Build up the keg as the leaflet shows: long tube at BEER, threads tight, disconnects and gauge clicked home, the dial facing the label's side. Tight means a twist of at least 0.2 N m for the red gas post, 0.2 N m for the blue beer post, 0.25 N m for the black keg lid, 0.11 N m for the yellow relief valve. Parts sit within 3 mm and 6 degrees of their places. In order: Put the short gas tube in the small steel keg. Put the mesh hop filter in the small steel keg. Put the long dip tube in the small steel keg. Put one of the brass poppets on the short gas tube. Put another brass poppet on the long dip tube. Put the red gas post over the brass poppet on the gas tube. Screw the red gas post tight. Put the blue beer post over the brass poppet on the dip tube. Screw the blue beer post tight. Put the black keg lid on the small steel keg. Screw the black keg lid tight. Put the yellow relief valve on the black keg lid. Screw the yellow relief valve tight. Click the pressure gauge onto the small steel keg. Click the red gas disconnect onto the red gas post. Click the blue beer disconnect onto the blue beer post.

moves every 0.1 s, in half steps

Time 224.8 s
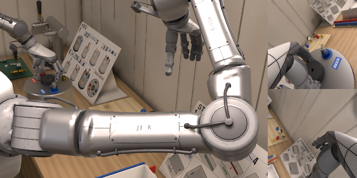C528 R534609494500600500558500581104t509490633i525612635m507613635r489613631e547601403 L420686616500600501400500507052t513484634i526416635m507415635r489454560e330591581

L497498498499560502500t500484498e521554519
L497498498499584502500t500484498
L498498499499602502500t500484498m500510498e575554528
L496498499497610501500t500483498
L497498498499610502500t500483498e606546525
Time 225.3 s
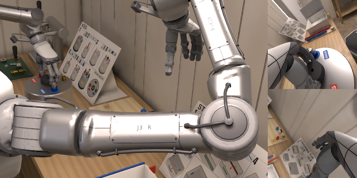C528 R534609494500600500558500581104t509490633i525612635m507613635r489613631e547601403 L420686616501600500433500574052t513484634i526416635m507415635r489454560e342604587

L496500499501610503500t500483498m500509498
L497498498501586503500t500483497e592524511
L497498498499544504500t500483497
Lt500483497
L496498499501502503500t500483498
